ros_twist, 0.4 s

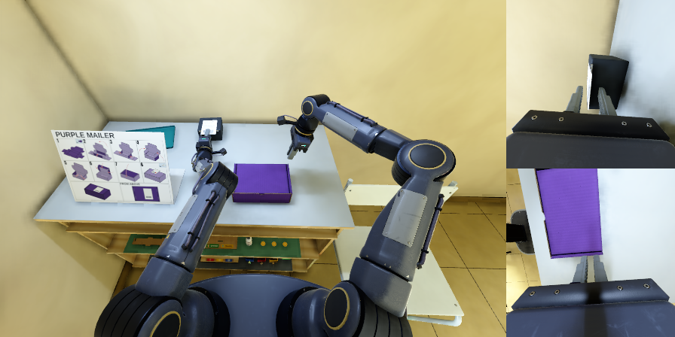R 593 -149 169, 0 21 -98, 100 -2 0, 11. L 826 225 73, 100 4 -6, -6 0 -100, 29. Base. Head 0 50. Camera 52 -1 741, 64 0 -77, 0 -100 0

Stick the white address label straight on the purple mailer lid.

right_twist: {linear: {x: -0.001, y: 0.000, z: 0.001}, angular: {x: 0.00, y: 0.00, z: 0.00}}
right_gripper: {position: 0.011}
left_twist: {linear: {x: 0.001, y: -0.001, z: 0.000}, angular: {x: -0.02, y: 0.00, z: 0.00}}
left_gripper: {position: 0.000}
cmd_vel: {linear: {x: 0.000, y: 0.000}, angular: {z: 0.000}}
head: {pan: 0.00, tilt: 0.00}
